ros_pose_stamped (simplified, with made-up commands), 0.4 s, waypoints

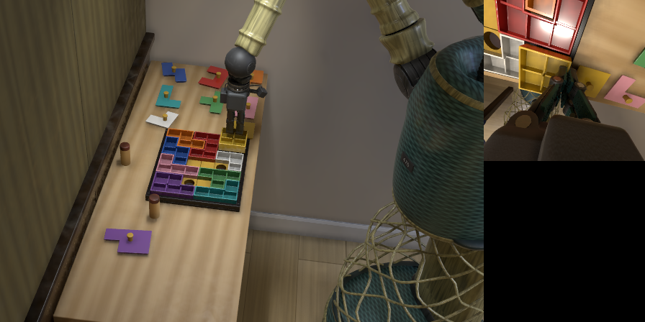R 562 -368 66, 0 0 -100, -39 -92 0, 2. Camera 1086 1117 1291, -27 -71 -65, -95 29 7
pose: {position: {x: 0.5622, y: -0.3678, z: 0.0657}, orientation: {x: 0.980, y: -0.200, z: 0.000, w: 0.002}}
gripper: {position: 0.0025}

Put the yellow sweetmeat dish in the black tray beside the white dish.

pose: {position: {x: 0.5655, y: -0.3668, z: 0.0569}, orientation: {x: 0.980, y: -0.200, z: -0.002, w: 0.002}}
gripper: {position: 0.0000}
